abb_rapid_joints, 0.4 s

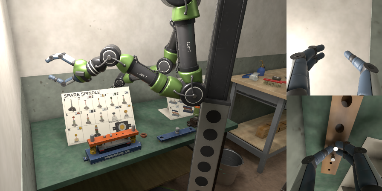R joints 7 8 64 -23 -36 -144, 542 -306 847, 0 0 -100, -88 48 0, 5, tips 0 -11 145, 12 11 146, -12 11 146. L joints 17 -20 139 0 -66 0, 512 354 1285, 96 29 4, 4 1 -100, 50, tips 0 35 145, 12 -33 146, -12 -33 147. Torso joints 837. Base. Camera -31 983 1489, 25 -90 -37, -96 -28 4
T_ROB_R: MoveAbsJ [7.4,7.8,64.2,-23.1,-36.4,-144.1], vmax, fine, tool0;
T_ROB_R: g_MoveTo 4.7;
T_ROB_R: Set_thumb [0.0,-10.7,145.0];
T_ROB_R: Set_index [11.5,11.4,146.4];
T_ROB_R: Set_middle [-11.5,10.7,145.7];
T_ROB_L: MoveAbsJ [17.5,-20.3,139.0,0.4,-66.1,-0.4], vmax, fine, tool0;
T_ROB_L: g_MoveTo 50.3;
T_ROB_L: Set_thumb [0.0,34.7,145.0];
T_ROB_L: Set_index [11.5,-32.9,146.4];
T_ROB_L: Set_middle [-11.5,-32.6,146.6];
Set_torso [837.0];
Set_base [0.0,0.0,0.0];

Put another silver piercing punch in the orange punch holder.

T_ROB_R: MoveAbsJ [7.2,7.1,66.7,-22.3,-38.0,-145.1], vmax, fine, tool0;
T_ROB_R: g_MoveTo 1.6;
T_ROB_R: Set_thumb [0.0,-9.3,144.5];
T_ROB_R: Set_index [11.5,9.9,145.7];
T_ROB_R: Set_middle [-11.5,10.9,146.4];
T_ROB_L: g_MoveTo 50.4;
T_ROB_L: Set_thumb [0.0,34.9,145.0];
T_ROB_L: Set_index [11.5,-32.7,146.2];
T_ROB_L: Set_middle [-11.5,-33.3,146.4];
Set_base [0.0,-0.1,0.0];
